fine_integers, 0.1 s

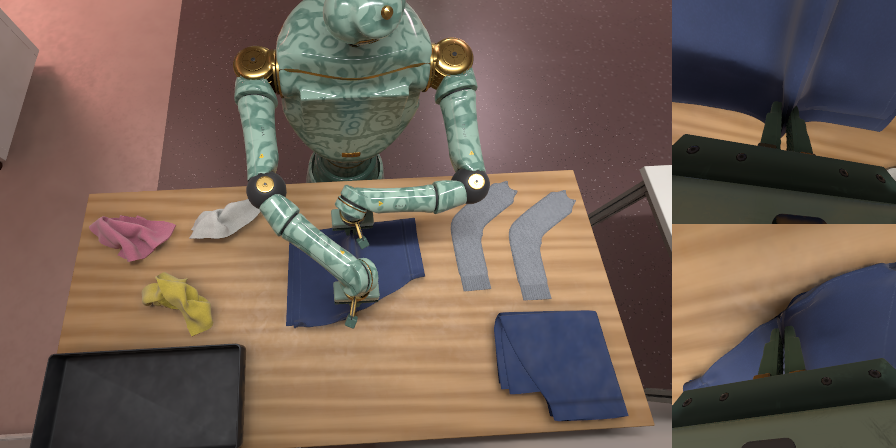R 619 -21 66, 11 0 -99, 0 -100 0, 4. L 408 -16 63, -1 1 -100, 2 -100 -1, 8. Base. Camera 790 -78 1108, -36 2 -93, 5 100 0
61930,-2072,6575,-31358,-33,-1787,443,40836,-1640,6290,-31357,-322,102,796,0,0,0

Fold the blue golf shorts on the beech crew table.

61887,-2061,4820,-31355,-33,-1813,658,40851,-1633,4522,-31374,-329,73,468,-2,-1,1
